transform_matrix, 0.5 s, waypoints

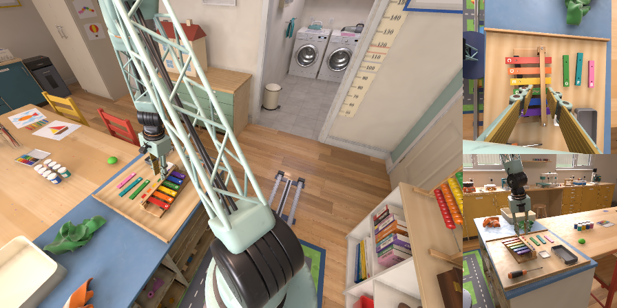R 628 -260 909, 10 12 -99, 99 -13 8, 40. Camera 16 137 1648, 32 -65 -69, -90 -44 0
matrix: 0.116 0.988 0.097 0.628 0.984 -0.128 0.121 -0.260 0.132 0.082 -0.988 0.909; gripper: 0.040

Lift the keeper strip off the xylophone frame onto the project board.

matrix: -0.038 0.999 0.003 0.646 0.999 0.038 0.005 -0.231 0.005 0.004 -1.000 0.897
